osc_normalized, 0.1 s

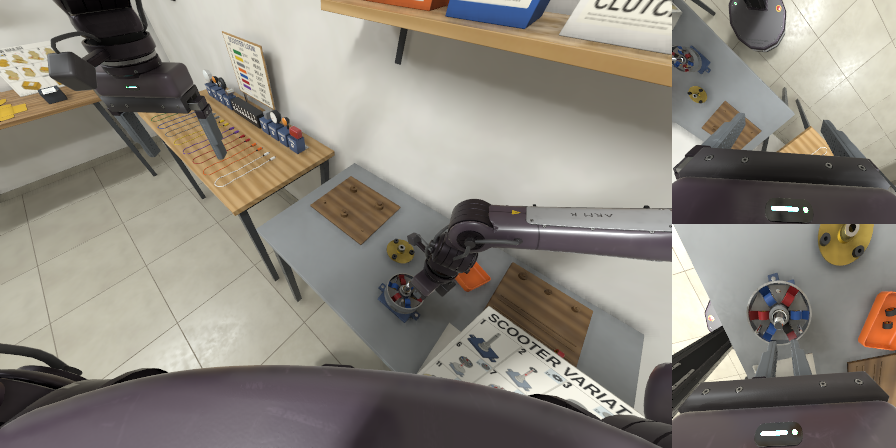R 368 -217 162, 0 0 -100, 63 -78 0, 19. L 450 279 530, 0 0 -100, 0 100 0, 110. Base. Camera 130 3 757, 61 3 -79, 5 -100 0

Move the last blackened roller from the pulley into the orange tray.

[0.000, 0.000, -0.021, 0.002, 0.001, 0.082, 0.65, 0.000, 0.002, 0.000, 0.000, 0.000, 0.000, -1.00, 0.000, 0.000, 0.000]
